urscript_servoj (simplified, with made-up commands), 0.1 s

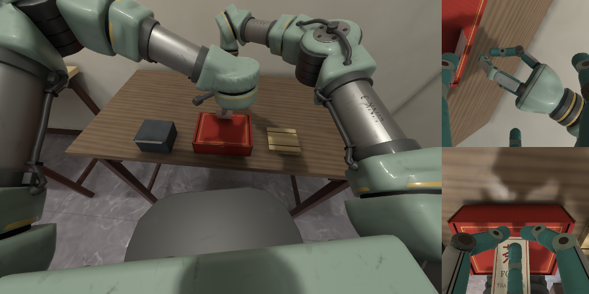R joints 104 7 -109 50 -99 111 -48, 605 -76 120, -14 2 -99, -63 -78 7, 16, tips 0 -16 147, 14 8 147, -14 8 147. L joints 118 3 -107 113 -157 101 136, 548 -63 220, 84 -4 -54, 36 78 51, 142, tips 0 82 147, 71 -41 147, -71 -41 147. Torso joints 265. Base. Camera 101 -7 492, 60 -5 -80, -9 -100 0
right: servoj([1.8083, 0.1283, -1.9027, 0.8668, -1.7245, 1.9375, -0.8331])
right: rq_move(226)
right: set_thumb([0.000, -0.016, 0.147])
right: set_index([0.014, 0.008, 0.147])
right: set_middle([-0.014, 0.008, 0.147])
left: servoj([2.0595, 0.0456, -1.8759, 1.9752, -2.7364, 1.7703, 2.3819])
left: rq_move(0)
left: set_thumb([0.000, 0.082, 0.147])
left: set_index([0.071, -0.041, 0.147])
left: set_middle([-0.071, -0.041, 0.147])
set_torso([0.265])
set_base([0.000, 0.000, 0.0000])

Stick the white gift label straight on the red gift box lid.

right: servoj([1.8014, 0.1296, -1.9014, 0.8798, -1.7188, 1.9423, -0.8248])
left: servoj([2.0435, 0.0449, -1.8691, 2.0054, -2.7158, 1.7859, 2.3918])
set_base([0.000, 0.000, 0.0004])
